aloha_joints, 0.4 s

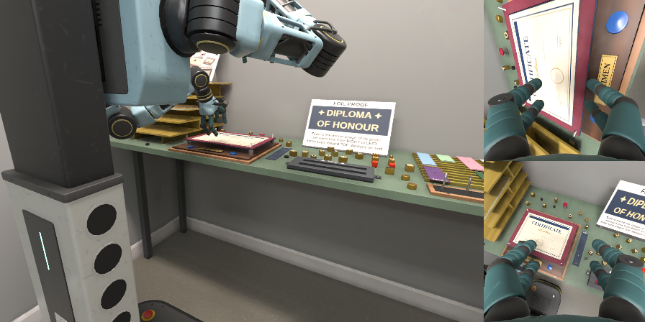R joints 78 35 -44 110 -116 102 -51, 532 -117 1177, 58 21 -79, 34 -94 0, 79, tips 18 -48 131, 19 48 131, -19 48 131, -19 -48 131. L joints 25 5 -37 109 0 -100 37, 517 56 912, 52 0 -85, -85 1 -52, 64, tips 18 40 131, 19 -40 131, -19 -40 131, -19 41 131. Torso joints 700. Base. Camera -350 -513 1074, 85 44 -29, 46 -89 2
[0.440, 0.079, -0.644, 1.894, -0.002, -1.752, 0.640, 0.57, 0.018, 0.040, 0.131, 0.019, -0.040, 0.131, -0.019, -0.040, 0.131, -0.019, 0.041, 0.131, 1.355, 0.610, -0.773, 1.925, -2.030, 1.783, -0.897, 0.71, 0.018, -0.048, 0.131, 0.019, 0.048, 0.131, -0.019, 0.048, 0.131, -0.019, -0.048, 0.131, 0.700, 0.000, 0.000, 0.000]

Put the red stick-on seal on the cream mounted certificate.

[0.398, 0.119, -0.640, 1.957, -0.005, -1.745, 0.640, 0.51, 0.018, 0.034, 0.131, 0.019, -0.034, 0.131, -0.019, -0.034, 0.131, -0.019, 0.035, 0.131, 1.356, 0.610, -0.773, 1.926, -2.030, 1.784, -0.896, 0.71, 0.019, -0.048, 0.131, 0.019, 0.048, 0.131, -0.019, 0.048, 0.132, -0.019, -0.048, 0.131, 0.700, 0.000, 0.000, 0.000]
